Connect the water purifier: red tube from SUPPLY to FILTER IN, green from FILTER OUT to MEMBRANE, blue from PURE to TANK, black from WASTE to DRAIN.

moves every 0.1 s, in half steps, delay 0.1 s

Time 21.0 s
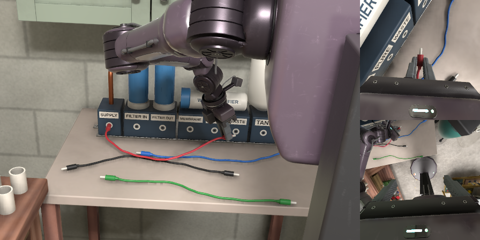C527 R575528488500600500599500486110e626470429 L545658541534592518547500412013e475571471

L411496510500466500500
L411496510502466498500
L410498506502466500500
L410498506502466500500
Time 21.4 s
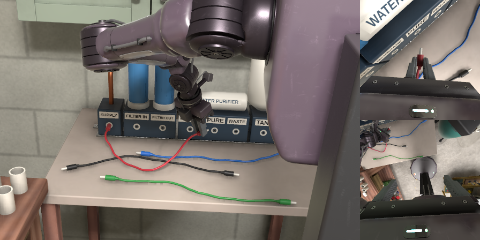C527 R575528488500600499599500486110e626470429 L522657543528592528571500429013e465568463

L410496508502464500500
L410498506500464500500
L410498506500466500500
L408496508502466500500
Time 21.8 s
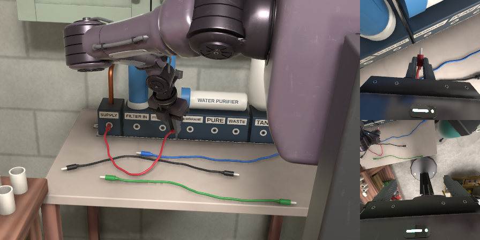C527 R575528488500600500599500486110e626470429 L502657545520591535587500451013e460565457

L410498506502464500500
L416500506502464500500e491488489
L430506504502466500500
L450516503502468502500
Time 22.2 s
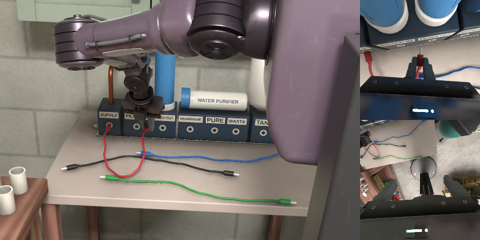C527 R575528488500600500599500486110e626470429 L482657547510591540597500476013e456562453

L470522499502474502500
L488518499500482500500
L500512498500490500500
hold
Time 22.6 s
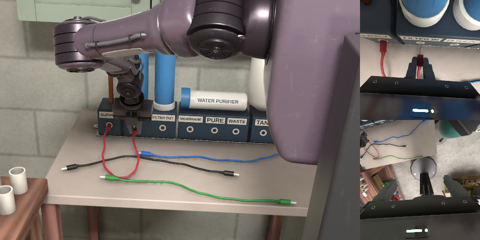C527 R575528488500600500599500486110e626470429 L474661548502591542600500496013e457564453

L502498496
hold
hold
L501496506
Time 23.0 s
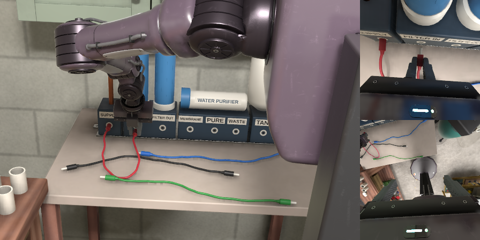C527 R575528488500600500599500486110e626470429 L474662548501591543600500498013e457565453

L501496516498498500500
L502498520
L502498522500500500500
L502496522502500500500
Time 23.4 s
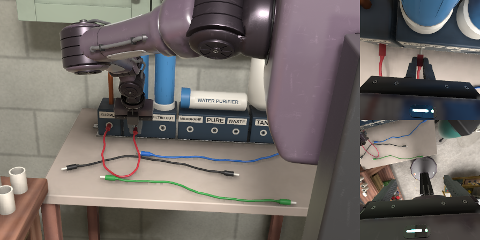C527 R575528488500600500599500486110e626470429 L474662552501591542600500498013e459566455

L502494520
L502494524504500500500
L502494526506500501500
L501494532508498501500
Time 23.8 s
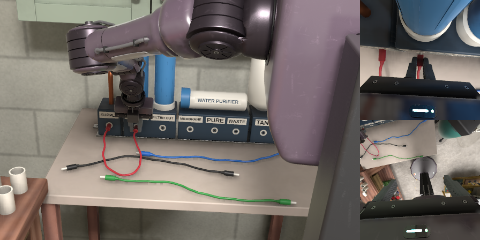C527 R575528487500600500599500487110e626470429 L474662554501591541600500498013e461567458

L501494534508498499500
L501494530
L500494524
L501494508506500499500
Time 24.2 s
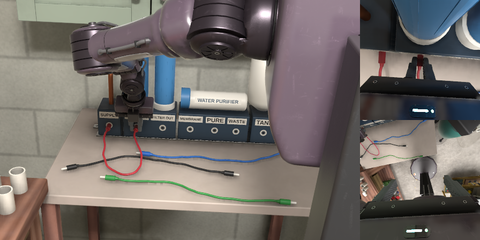C527 R575528487500600500599500487110e626470429 L474662555501591541600500498013e463568460

L501496494502500500500
L501496490
L503496492
hold
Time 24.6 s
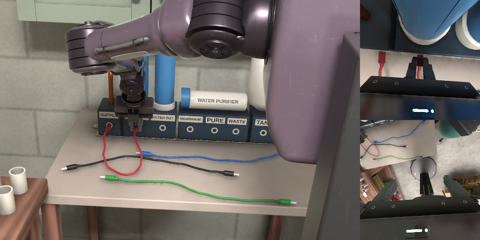C527 R575529489500600499599500486110e626470429 L474662555501591542600500498013e461567458

hold
L503496494500500500528
hold
hold
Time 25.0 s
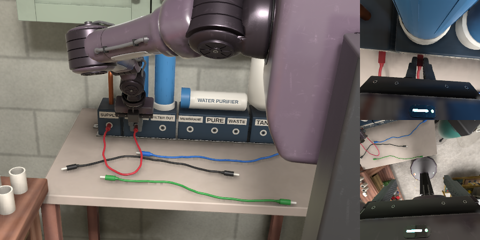C527 R575528488500600499599500486110e627470429 L474662555501591542600500498013e461567458

hold
hold
hold
L502496496
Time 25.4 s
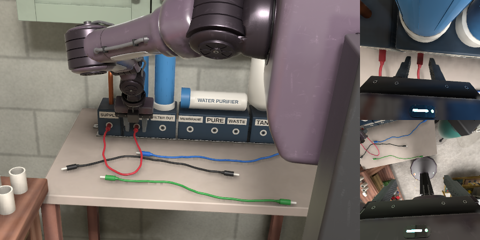C527 R575528487500600500599500486110e627470429 L474662554501591542600500498041e461567457

L503484490500506500500
L506470481500512500500
L530458471500522500500
L557454465500530500500
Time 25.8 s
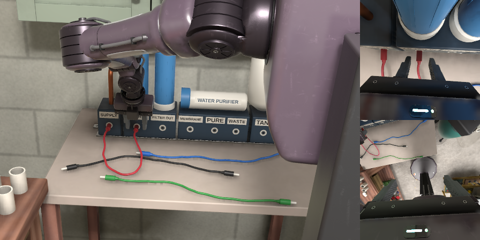C527 R575528488500600499599500486110e626470429 L475659553503591542600500494041e459565455

L584468474500532500500
L605488488500530500500
L614498496500528500500e523514530
L612500498500526500500e527514536
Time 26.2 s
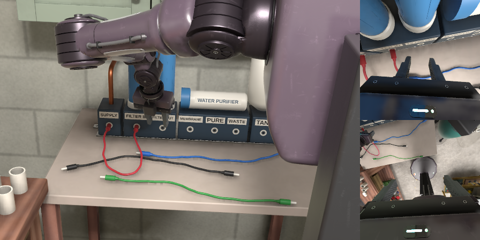C527 R575528487500600500599500486110e626470429 L495652547513591540595500469041e457563454

L612498496500526500500
L612498492500526500500
L612498492500526500500
L612500494500526500500
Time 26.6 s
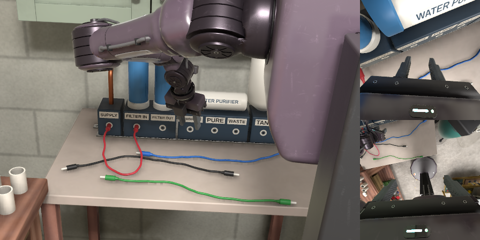C527 R575528488500600499599500486110e626470429 L520653547521591536587500450041e463567461

L612500494500526500500
L612500494500526500500e552514543
L610498494500526500500
L610498494500526500500
